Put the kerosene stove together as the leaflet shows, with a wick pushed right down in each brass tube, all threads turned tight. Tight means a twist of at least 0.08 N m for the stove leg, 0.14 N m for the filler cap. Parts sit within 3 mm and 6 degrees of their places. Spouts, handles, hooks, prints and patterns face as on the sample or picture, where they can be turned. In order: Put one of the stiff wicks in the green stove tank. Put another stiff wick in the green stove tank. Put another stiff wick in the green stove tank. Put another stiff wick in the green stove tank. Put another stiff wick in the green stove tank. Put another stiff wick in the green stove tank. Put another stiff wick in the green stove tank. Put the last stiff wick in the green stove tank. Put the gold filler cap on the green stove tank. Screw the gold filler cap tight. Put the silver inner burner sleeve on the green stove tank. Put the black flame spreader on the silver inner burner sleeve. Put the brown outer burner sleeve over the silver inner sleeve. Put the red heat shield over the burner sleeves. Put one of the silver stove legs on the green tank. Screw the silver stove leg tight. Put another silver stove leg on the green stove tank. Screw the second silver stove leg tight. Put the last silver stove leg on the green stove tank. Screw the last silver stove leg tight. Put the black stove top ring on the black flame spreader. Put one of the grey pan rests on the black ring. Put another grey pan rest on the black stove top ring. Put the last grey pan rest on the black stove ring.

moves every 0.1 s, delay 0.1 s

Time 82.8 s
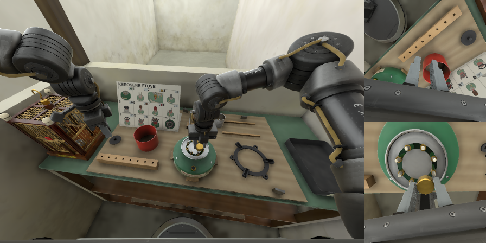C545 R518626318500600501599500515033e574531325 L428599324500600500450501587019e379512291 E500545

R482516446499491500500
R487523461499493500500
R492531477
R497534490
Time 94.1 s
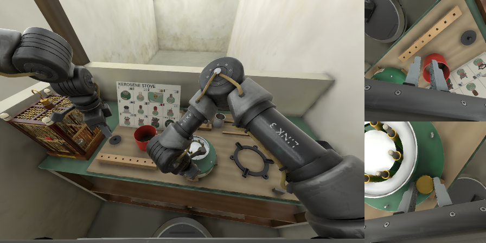C545 R515646311535590525560499420041e527543318 L428599324500600500450501586019e379512291 E500545

R500500500500485501500
R501500501500468500500
R501500500500455500500e500493499
R500500500500447500500
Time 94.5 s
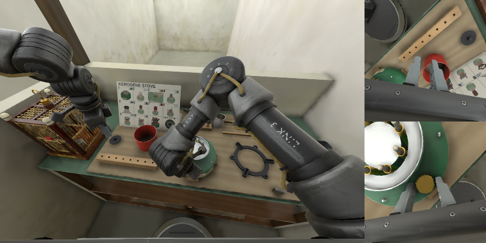C545 R515646311524591535583500445041e528542318 L428599324500600500450501587019e379512291 E500545

R500499500500444500500
R500500500500444500500
R501500500500447500500
R501500500500451501500
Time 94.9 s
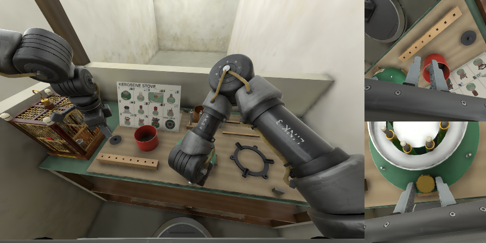C545 R515647311491591541598499522041e538543323 L428599324500600500450501586019e379512291 E500545

R501499500501458501500
R500499500501468501460
R500500500500481500500
R499500500500495500500
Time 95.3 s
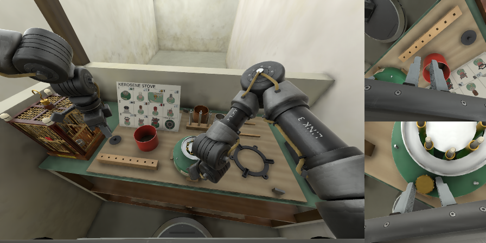C545 R515646311476591535583500556033e561549328 L428599324500600500450501587019e378512291 E500545

R499500500500512500500e470488496
R499500500500527500500
R499501500499539499500
R499501500500546500500
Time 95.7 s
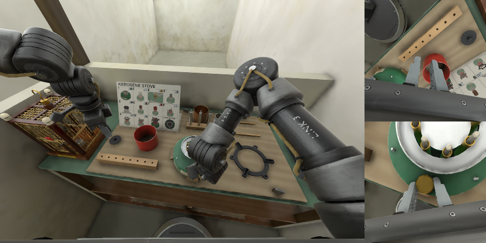C545 R515646311487591540595500531033e545543325 L428599324500600500450501586019e379512291 E500545

R499501500500552500500
R500501500500555500500
R500501500500557500500
R500501500500556500500
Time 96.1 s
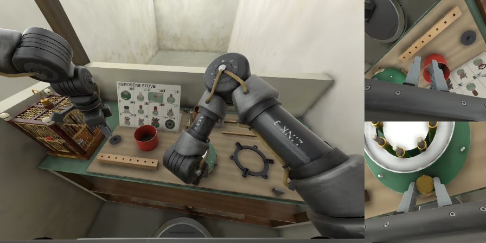C545 R515646311517591539592499462033e528541319 L428599324500600500450500586019e379512291 E500545

R500501500500548500500
R500501500500538500510
R500500500500523500508
R500500500500512500500
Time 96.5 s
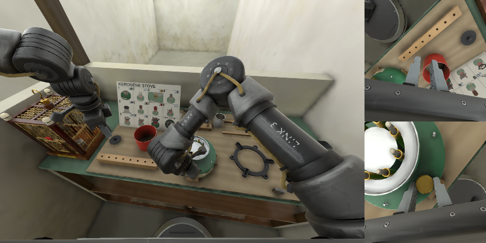C545 R515646311534591525560499420043e527542319 L428599324500600500450501587019e379512291 E500545

hold
R500500499
hold
hold
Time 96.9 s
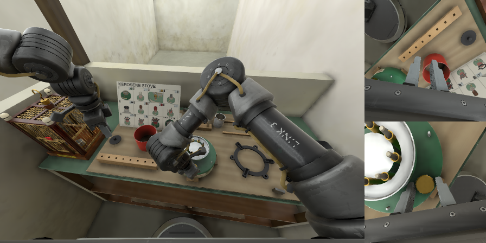C545 R515646311535591524558499419041e528543319 L428599324500600500450501586019e379512291 E500545

hold
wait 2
R500500500500489500500
R500500500500476500500e496494497
R500500500501460500500
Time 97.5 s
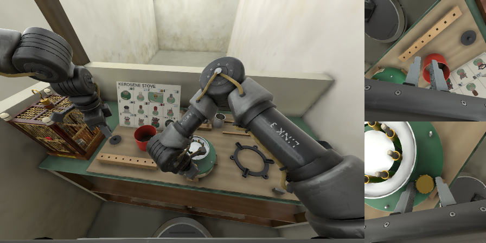C546 R515646311531591529569499428041e527542318 L428599324500600500450501586019e379512291 E500545

R500500500501451500500
R500500500500446501500
R501500500500444500500
R501500500500445500500
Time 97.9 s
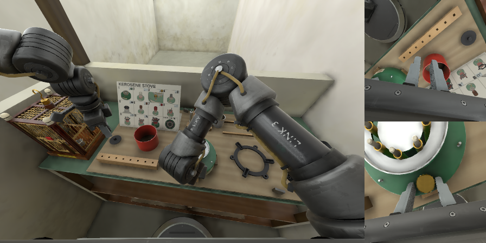C545 R515646311506591542599500487041e531541320 L428599324500600500450501586019e379512291 E500545

R500500500500447500500
R500499500500455500500e571513520
R501499500500463500460
R500500500500475501500
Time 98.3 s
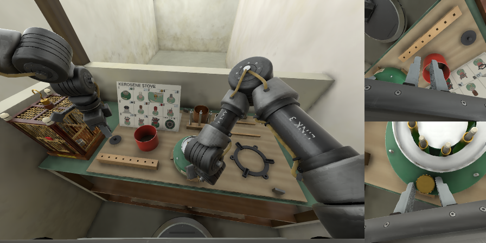C545 R515646311479591536586499551033e554546327 L428599324500600500450501587019e379512291 E500545

R500500500500487501500
R499500500500504500500
R499500500500519499500
R499501500500533499500e427480486
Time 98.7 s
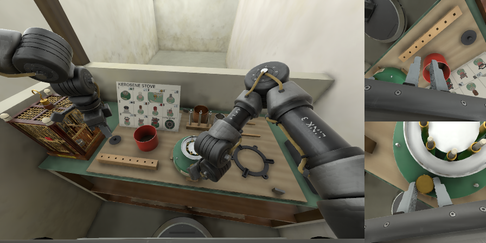C545 R515646311480591537588500548033e555547327 L428599324500600500450500587019e379512291 E500545

R499501500500543500500
R499501500500550500500
R499501500500553500500
R500501500500556500500
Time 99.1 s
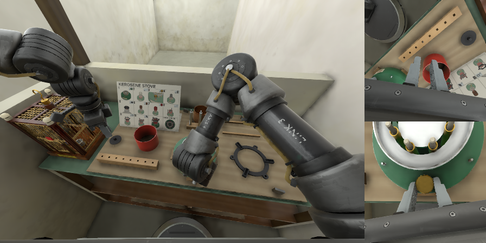C545 R515646311506591542599499489033e531541320 L428599324500600500450501586019e379512291 E500545

R500501500500557501500
R500501500500552501500
R500501500500543500500
R500501500500530500510
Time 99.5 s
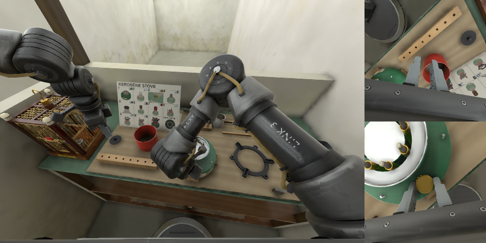C545 R515646311531591529570499429033e527542318 L428599324500600500450501586019e379512291 E500545

R500501500500517500508
R500500500500501501500e498498498
R500500500500485501500
R500499500500469500500
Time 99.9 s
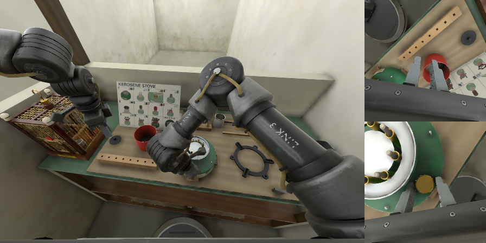C546 R515647311532591527566500424041e527541318 L428599324500600500450501587019e379512291 E500545

R500500499500456500500
R500499500501448500500
R501500500500445501500
R500500500500445500500
